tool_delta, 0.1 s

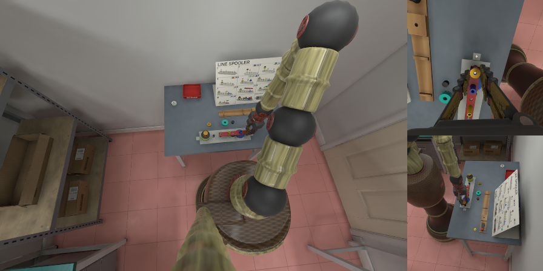R 289 949 399, 0 100 1, 26 1 -96, 26. Camera 1021, 0 93 36, 100 0 0

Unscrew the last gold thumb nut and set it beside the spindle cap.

R502499499500500466510
